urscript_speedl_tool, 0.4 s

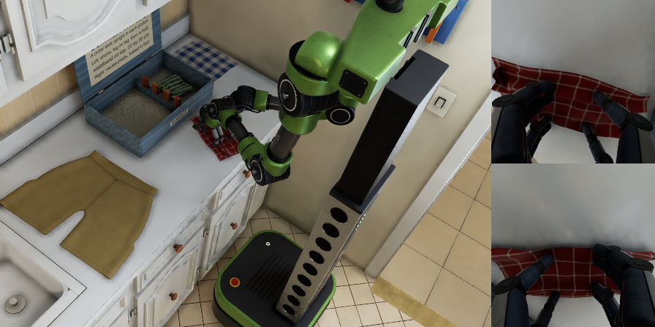R 155 1522 1427, -1 100 -3, 62 -2 -78, 60, tips 0 -39 145, 12 38 146, -12 38 147. L 95 1521 1381, 9 99 6, -66 2 75, 60, tips 0 39 145, 12 -38 146, -12 -38 147. Base. Camera 1539, 12 77 63, 99 -15 0

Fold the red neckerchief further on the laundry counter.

speedl(in_tool([0.000, 0.000, 0.000, 0.00, 0.00, 0.00]), a=5) # right
rq_move(163) # right
set_thumb([0.000, 0.024, -0.003]) # right
set_index([0.000, -0.017, -0.003]) # right
set_middle([0.000, -0.015, -0.002]) # right
speedl(in_tool([0.000, -0.001, 0.003, 0.00, 0.00, 0.00]), a=5) # left
rq_move(162) # left
set_thumb([0.000, -0.020, -0.003]) # left
set_index([0.000, 0.014, -0.001]) # left
set_middle([0.000, 0.014, -0.003]) # left
set_base([0.000, 0.000, 0.000])
